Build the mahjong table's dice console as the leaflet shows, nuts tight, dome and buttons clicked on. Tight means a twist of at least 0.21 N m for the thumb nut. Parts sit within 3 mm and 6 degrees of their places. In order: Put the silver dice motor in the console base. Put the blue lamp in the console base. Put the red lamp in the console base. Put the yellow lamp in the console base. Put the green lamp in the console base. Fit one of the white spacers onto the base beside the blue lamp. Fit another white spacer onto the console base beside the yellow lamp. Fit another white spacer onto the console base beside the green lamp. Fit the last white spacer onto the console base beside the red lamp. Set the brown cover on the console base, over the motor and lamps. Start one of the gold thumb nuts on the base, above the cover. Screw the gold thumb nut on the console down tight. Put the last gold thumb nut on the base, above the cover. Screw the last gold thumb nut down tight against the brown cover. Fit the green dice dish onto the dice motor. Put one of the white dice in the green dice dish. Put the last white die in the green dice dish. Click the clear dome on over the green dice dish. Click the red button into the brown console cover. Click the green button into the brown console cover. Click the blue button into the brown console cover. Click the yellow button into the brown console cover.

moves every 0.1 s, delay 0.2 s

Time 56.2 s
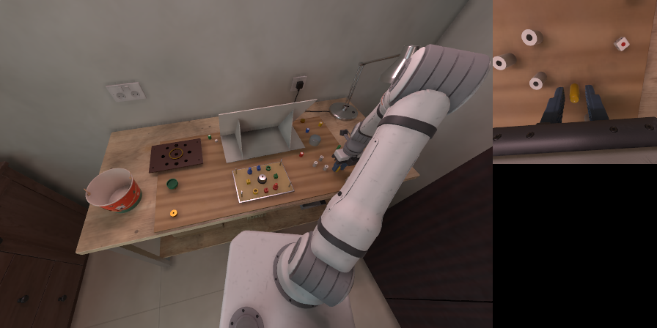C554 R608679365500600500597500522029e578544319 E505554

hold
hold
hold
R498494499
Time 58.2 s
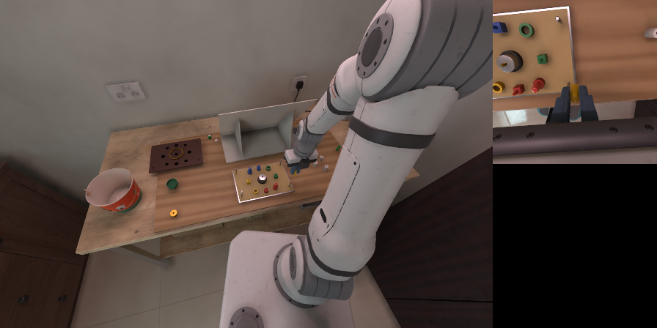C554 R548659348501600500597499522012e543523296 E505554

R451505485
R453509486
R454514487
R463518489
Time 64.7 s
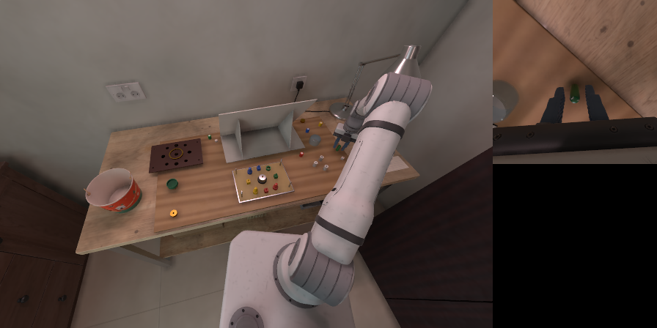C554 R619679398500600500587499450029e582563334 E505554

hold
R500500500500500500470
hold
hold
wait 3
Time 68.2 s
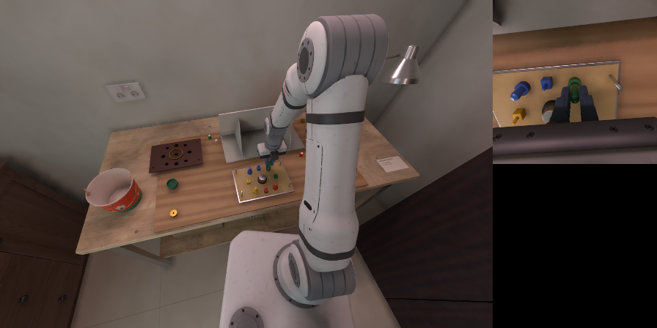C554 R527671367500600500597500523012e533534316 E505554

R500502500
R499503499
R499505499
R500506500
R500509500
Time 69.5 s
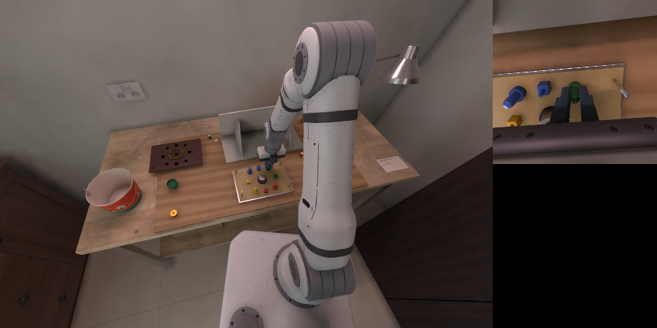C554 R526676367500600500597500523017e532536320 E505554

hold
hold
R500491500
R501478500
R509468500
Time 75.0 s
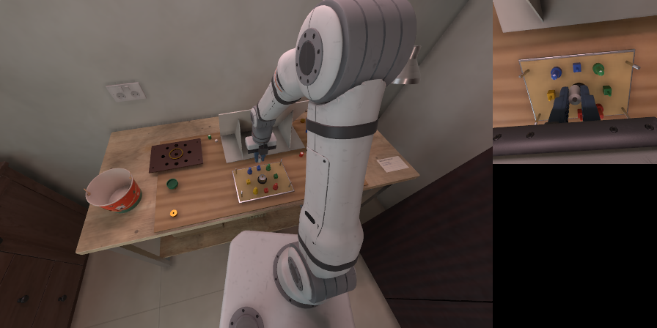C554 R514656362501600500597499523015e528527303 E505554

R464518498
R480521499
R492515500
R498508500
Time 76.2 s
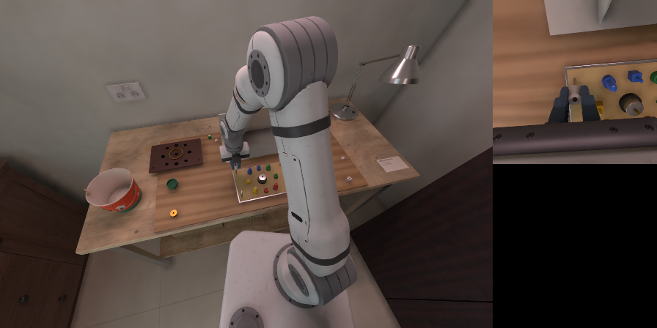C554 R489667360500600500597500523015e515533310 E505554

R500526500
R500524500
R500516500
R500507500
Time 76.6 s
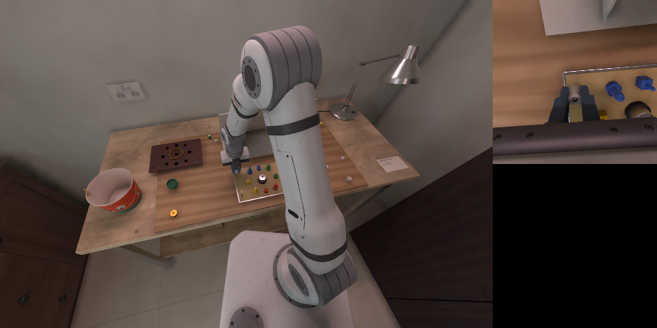C554 R489675360500600500597500523015e512537314 E505554

hold
hold
R500501500500500500516
hold
hold
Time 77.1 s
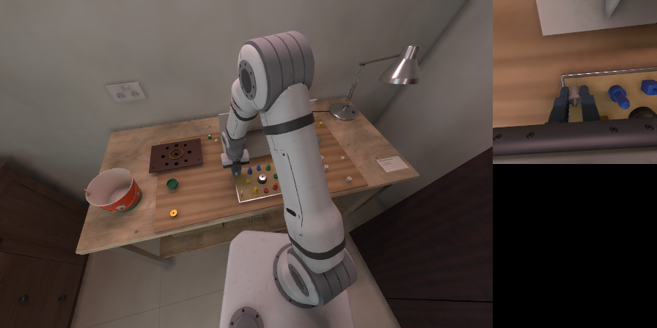C554 R489678360500600500597500523015e511539317 E505554

hold
R500491500
R500476500
R502461500
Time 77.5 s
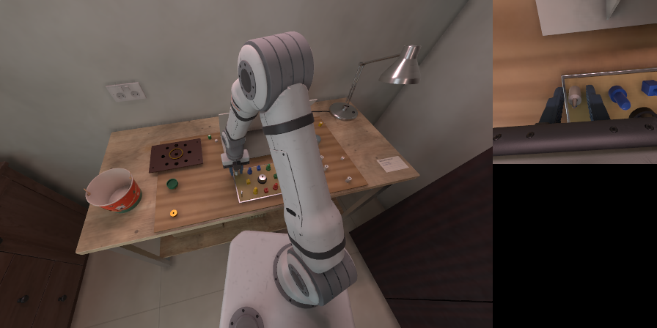C554 R489678360500600500597500523031e511539317 E505554

R504451500
R511448502
R520450504
R532461505
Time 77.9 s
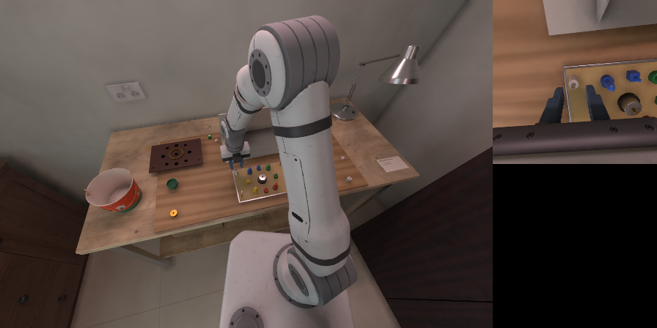C554 R490663360500600500597500523031e516532308 E505554

R544478507
R551494508
R553506508
R553511507
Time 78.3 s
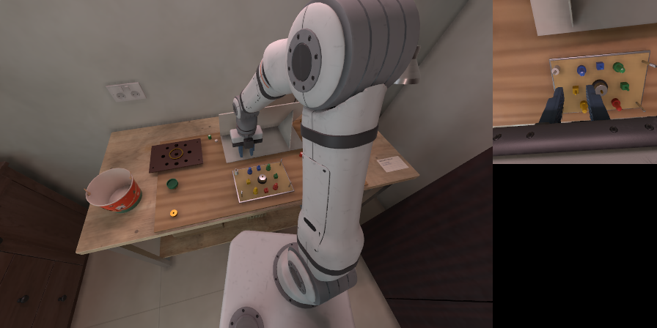C554 R503646363500600500597500523031e527524298 E505554

R554512506
R555511505
R555510504
R555510503
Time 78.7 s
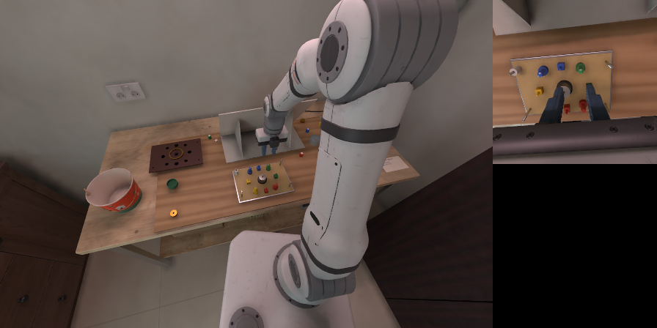C554 R527650365499600500597501523031e535525300 E505554

R555510503
R554512502
R554514502
R553516502
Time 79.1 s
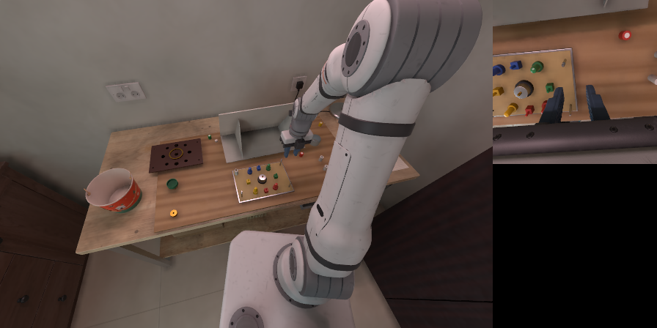C554 R551654367499600500597501523031e545526304 E505554

R553519502
R552521502
R551522502
R544521502
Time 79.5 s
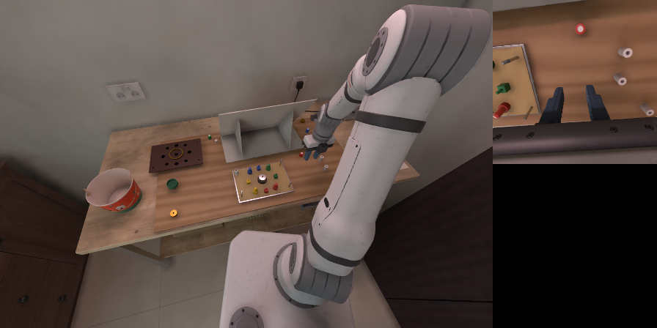C554 R574661367499600500597501523031e556531310 E505554

R534517501
R521510501
R509504501
hold
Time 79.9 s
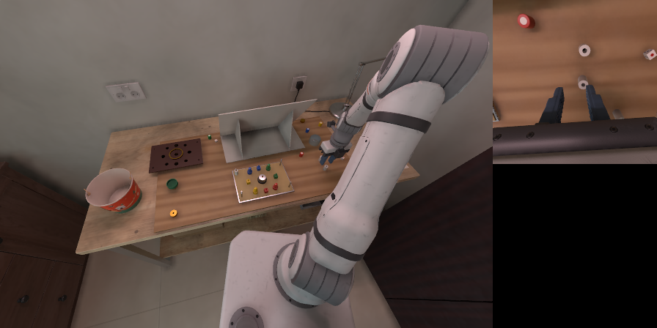C554 R592670368499600499597501523031e567538316 E505554

hold
hold
hold
R499511500
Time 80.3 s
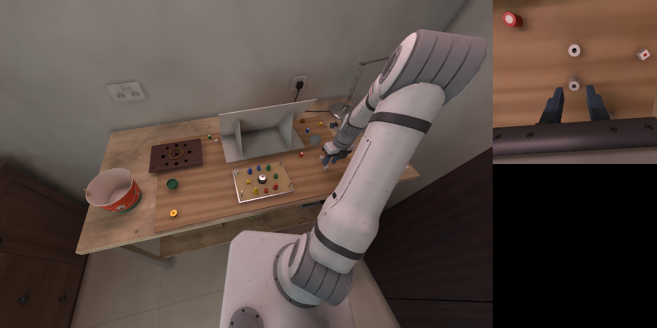C554 R595671368500600500597500523031e569539316 E505554

R499522499
R499524499
R499520500
R499511500
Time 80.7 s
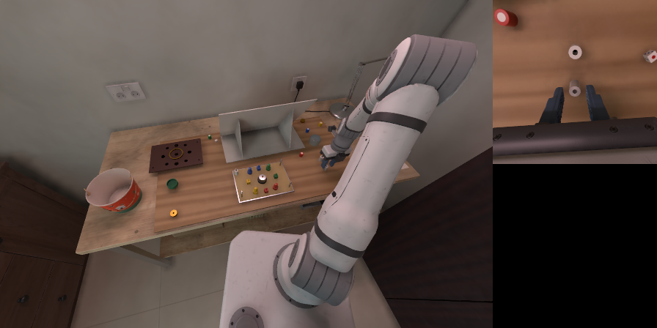C554 R595677368500600499597500523031e570541319 E505554

R500503500
hold
hold
R500500500500500500468
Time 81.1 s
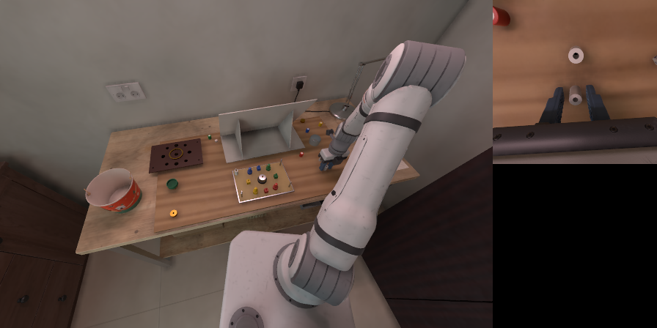C554 R594681368500600500597500523031e571544322 E505554

hold
hold
hold
hold
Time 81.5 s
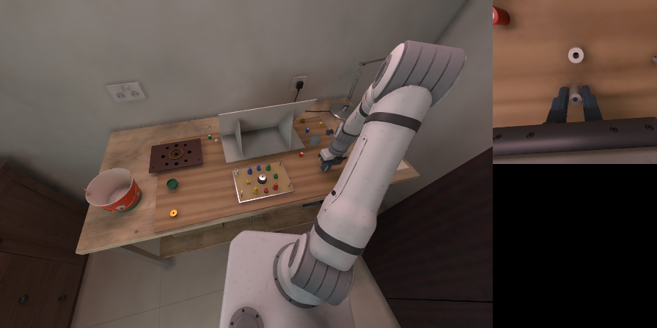C554 R594681368500600500597500523016e571544322 E505554

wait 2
R497496499
R491491496
R477488491
R463486486
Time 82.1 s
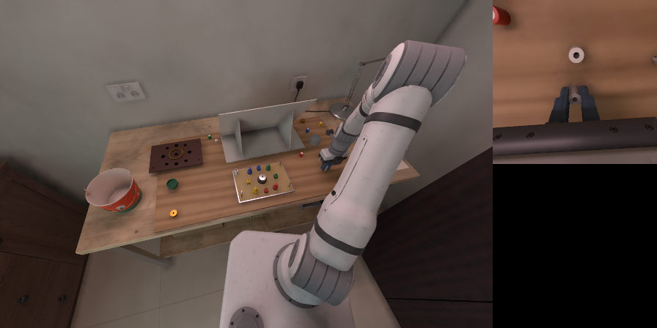C554 R594680368500600500597500523015e571544322 E505554

R454485483
R452484482
R452483482
R452483482
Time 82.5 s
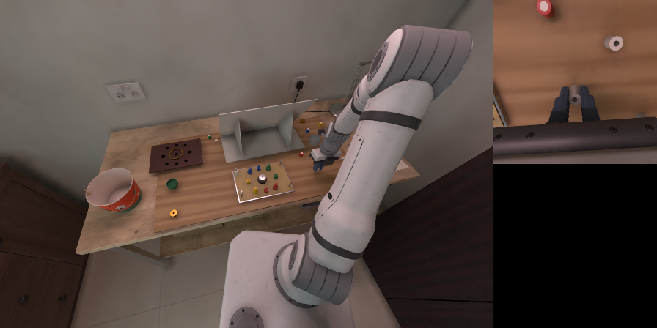C554 R580674362500600500597500523015e562536316 E505554

R451483482
R452482482
R452481482
R452482482
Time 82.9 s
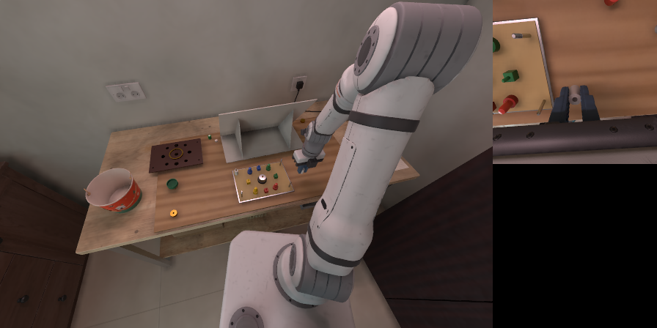C554 R559667355501600500597499523015e549528307 E505554

R451486482
R450491481
R450496481
R450500481
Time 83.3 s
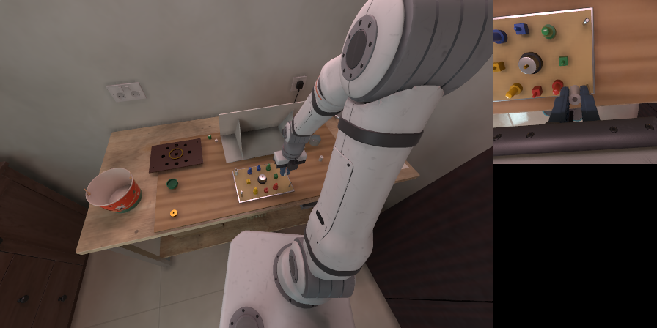C554 R538660347501600500597499523015e539523296 E505554

R449503482
R449505481
R451506482
R456506484
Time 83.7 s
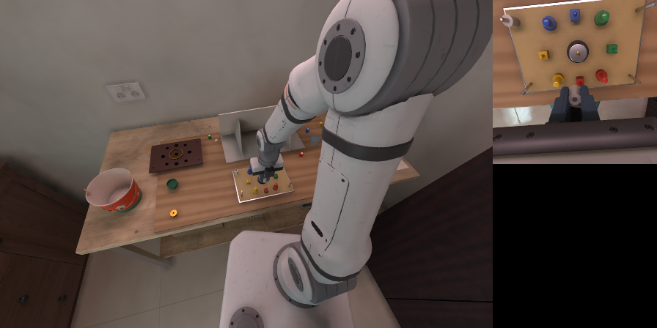C554 R516659338501600500597499523015e530521291 E505554

R469505489
R482505494
R492505498
R497504500
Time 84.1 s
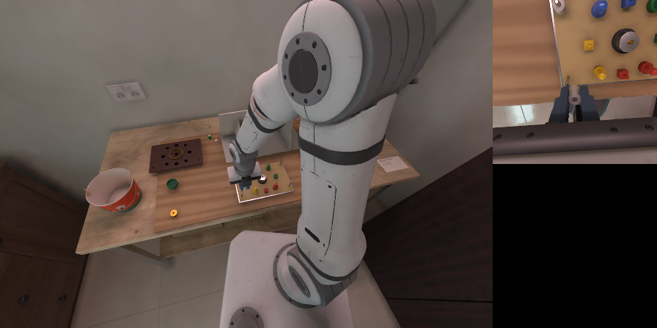C554 R498662331501600500597499523015e522523290 E505554

R500502500
hold
hold
hold
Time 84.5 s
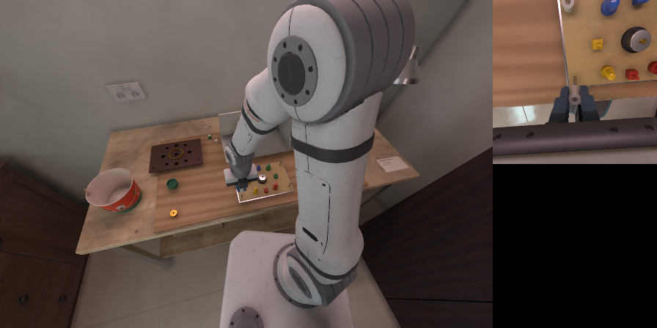C554 R496663331500600500597500523015e520523292 E505554

R500502500
R500504500
R500506500
R500508500
R500515500
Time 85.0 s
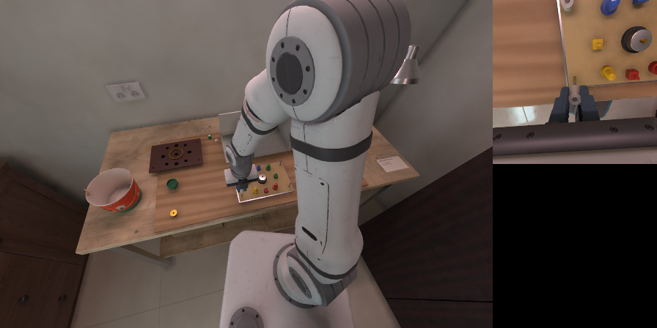C554 R496664331500600500597500523015e520524293 E505554

R499522500
R499524500
R500521500
R500514500
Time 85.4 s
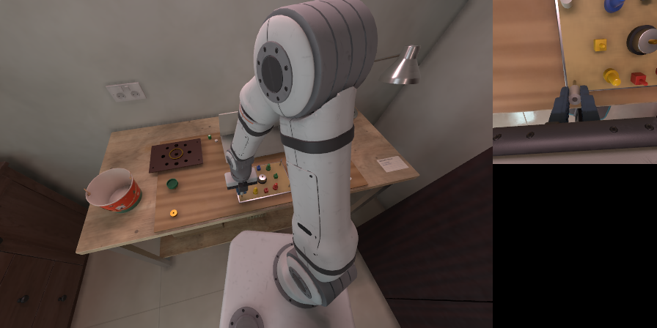C554 R496671331500600500597500523015e516527298 E505554

R500508500
R500504500
hold
hold
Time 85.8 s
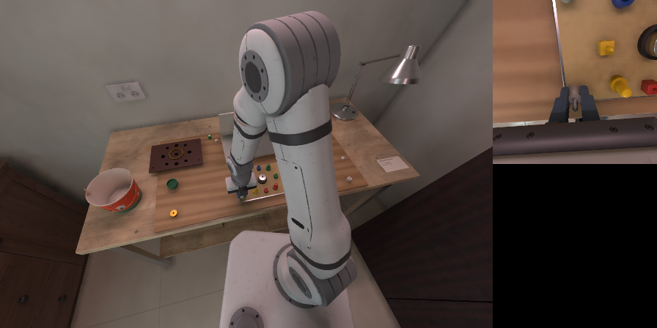C554 R496678331500600500597500523015e512531304 E505554

R500501500500500500517
hold
hold
hold
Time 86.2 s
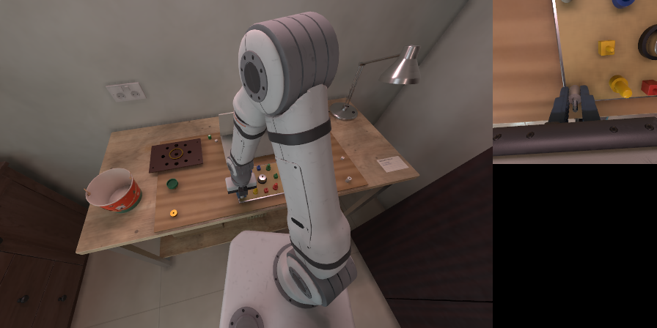C554 R496678331500600500597500523020e512531304 E505554

hold
hold
R500492500
R501478500
R502464500
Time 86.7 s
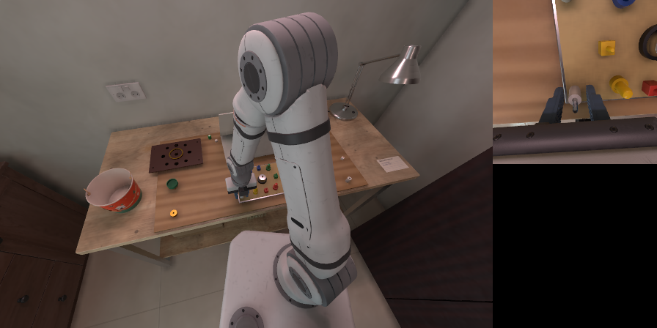C554 R496678331500600500597500523032e512531304 E505554

R504454502
R508451505
R515453509
R524460515
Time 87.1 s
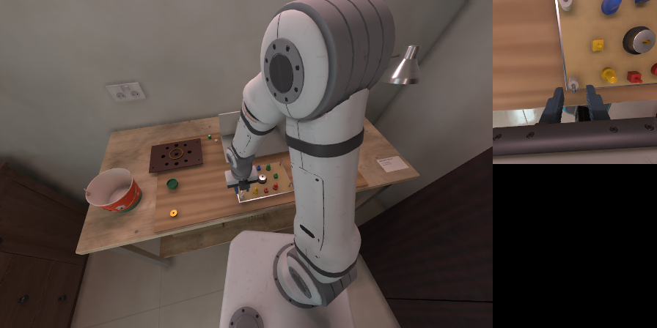C554 R497664331500600500597500523032e520524292 E505554

R533471521
R540485525
R543497527
R544505526
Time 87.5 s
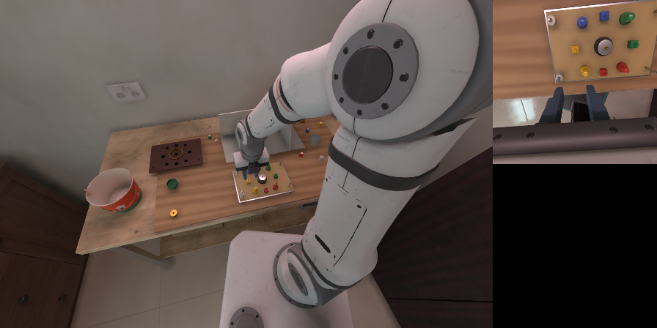C554 R507646338500600500597500523032e531518280 E505554

R545510526
R546513525
R546513523
R547513522
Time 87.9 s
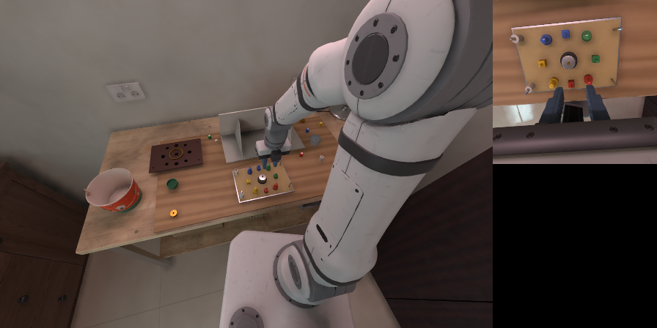C554 R523646347499600499597501523032e536520286 E505554

R547512521
R547514521
R547515521
R546516521
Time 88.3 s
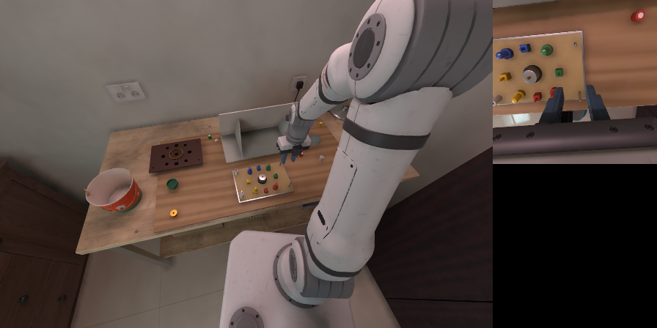C554 R546652358499600499597501523032e542523297 E505554

R546517522
R545518522
R544519523
R543519523
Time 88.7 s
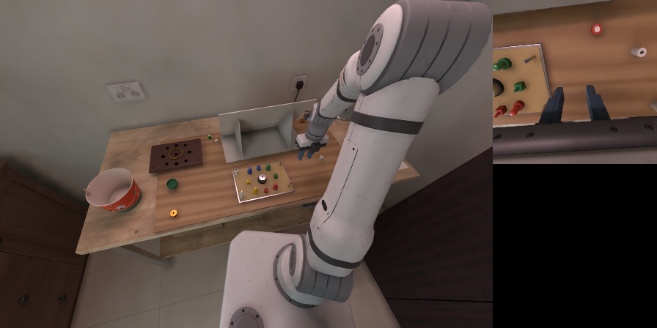C554 R566658367499600499597501523032e552529308 E505554

R542519523
R537517520
R528514515
R517509509
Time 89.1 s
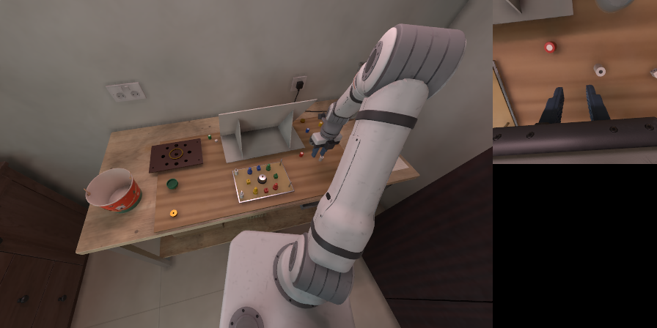C554 R585666377499600499597501523032e563538319 E505554

R507503504
R501500501
hold
hold
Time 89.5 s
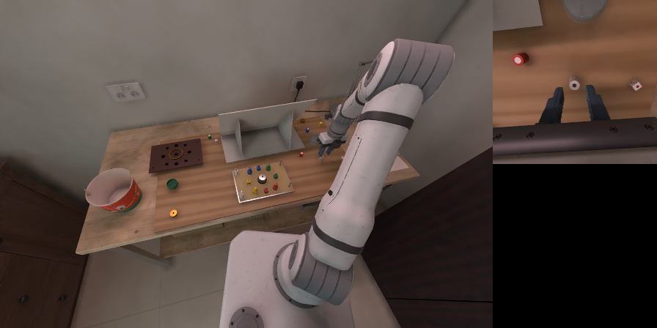C554 R593671382500600499597500523032e568544323 E505554

R500511500
R499522500
R499525500
R500520500
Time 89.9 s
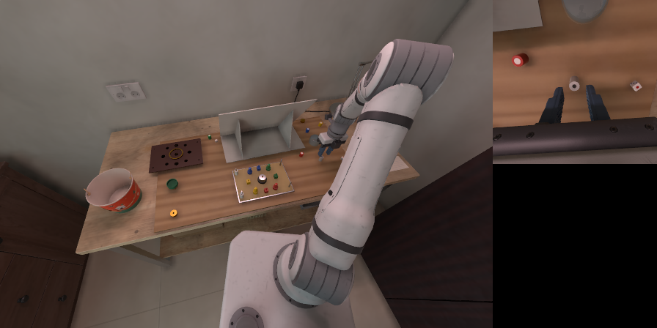C554 R593672382500600500597500523032e568545324 E505554

R500511500
hold
hold
hold
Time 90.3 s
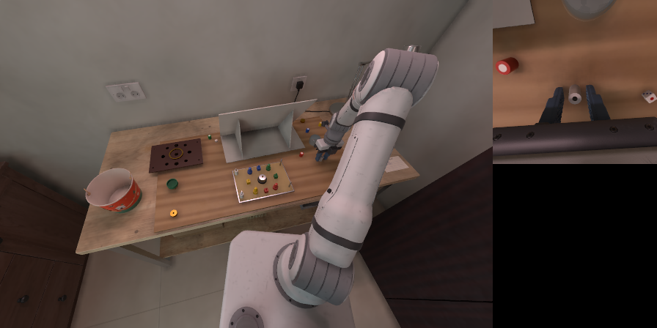C554 R593681382500600499597500523032e570549328 E505554

hold
R500500500500500500468
hold
hold
hold
